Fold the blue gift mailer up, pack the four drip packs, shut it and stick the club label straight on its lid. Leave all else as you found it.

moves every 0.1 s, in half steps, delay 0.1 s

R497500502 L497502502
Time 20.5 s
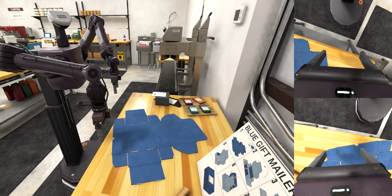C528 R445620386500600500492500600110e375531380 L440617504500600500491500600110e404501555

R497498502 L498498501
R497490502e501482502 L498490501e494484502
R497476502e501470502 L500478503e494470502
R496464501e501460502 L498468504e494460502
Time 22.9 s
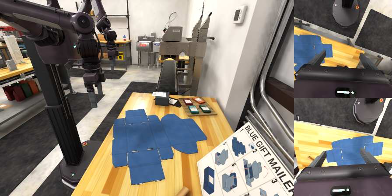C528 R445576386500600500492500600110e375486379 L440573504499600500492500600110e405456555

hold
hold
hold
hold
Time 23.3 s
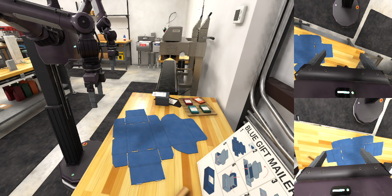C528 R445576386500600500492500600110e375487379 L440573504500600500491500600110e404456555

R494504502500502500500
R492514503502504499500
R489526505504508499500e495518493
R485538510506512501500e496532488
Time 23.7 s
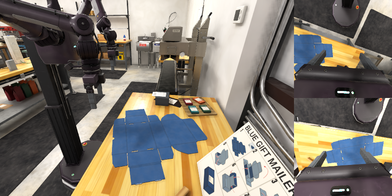C528 R445578386500600501494499600110e374487379 L440573504500600500491500600110e404456555

R482552520508514501500e497542485
R480562531510516503500e498552484
R481570545511516505500e504562485
R485576562511514505500e507572485
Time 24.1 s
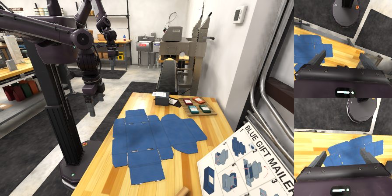C528 R441590391498600508506492599110e373497376 L440573504500600500491500600110e404456555

R492578579511510505500e516576488
R495576594511508505500e534576496
R497572607509504506500
R503562615506498505500e556572510
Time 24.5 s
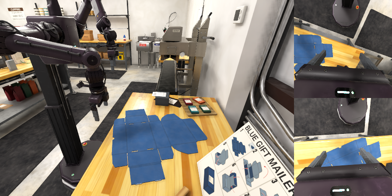C528 R440607409495598517514484598110e377514374 L440573504500600500491500600110e404456555

R502552616502494503500e564560518
R506538613498492501500e568546523
R502532606496488501500e571536528
R504524595492486496500e576522535 L497502502
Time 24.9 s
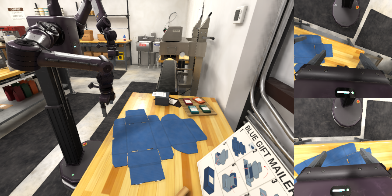C528 R441618434491598517509484598110e391528378 L440573504500600500491500600110e404456555

R505516583490486493500e571510535
R504510568490486493500e568500538
R503506552487486492500e561492535
R505504538487488492500e552490532
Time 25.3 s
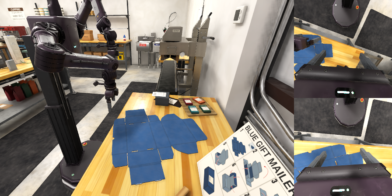C528 R442621451494599508498491600110e407532386 L440573504500600500491500600110e404456555

R505502528490490493500e540486526
R504500519493492493500e528486519
R501500512494496495500e519490513
R499502506e512488506
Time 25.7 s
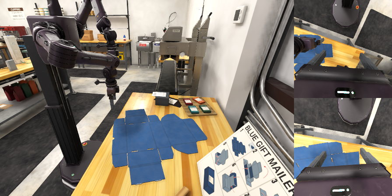C528 R444621457499600501491499600110e416530392 L440573504500600500491500600110e404456555

Re504494502
hold
hold
hold
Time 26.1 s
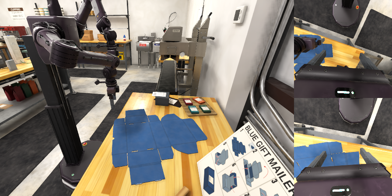C528 R444621457500600500491500600110e417530393 L440573504500600500491500600110e404456555

hold
hold
R496502505
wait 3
B500499500
B500495500
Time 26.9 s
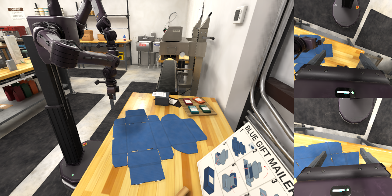C528 R444621457500600500491500600110e417530393 L440573504500600500491500600110e404456555

B501489501
B502483502
B503476502
B503470502
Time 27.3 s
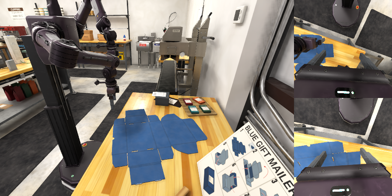C528 R444621454500600500490500600110e419530389 L440573501500600500491500600110e405456551

B504465503
B504461504
B505456504
B505452504
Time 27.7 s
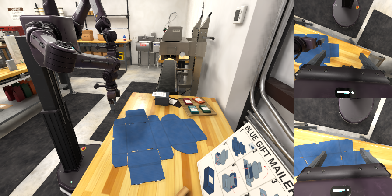C528 R448621439500600500489500599110e422530375 L444573486500600500490500600110e408456537

B505449505
B506447505
B506445505
B506443505
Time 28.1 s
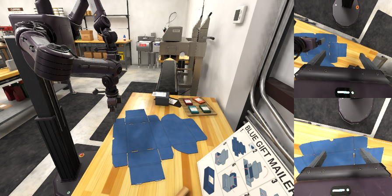C528 R453621419500600500488500599110e429530354 L448573466500600500489500599110e411456515

B506443505
B506444505
B506445505
B505446505
